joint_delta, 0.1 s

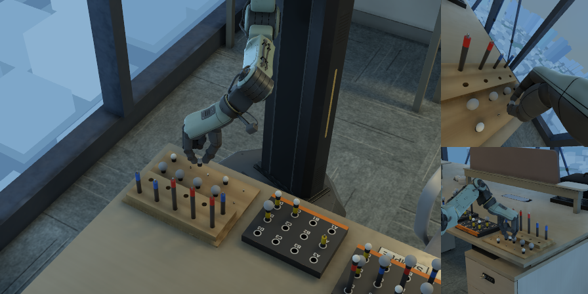R joints -44 -9 111 -41 -93 75, 429 149 68, 6 -4 -100, 80 -60 8, 0, tips 20 41 148, 22 70 150, 8 52 86, -14 49 76. Torso joints 696. Camera 1146 1079 1204, -47 -56 -68, -76 64 0

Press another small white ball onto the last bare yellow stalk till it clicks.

R438544491494437513499t501509497i501491497m500500496r500500497
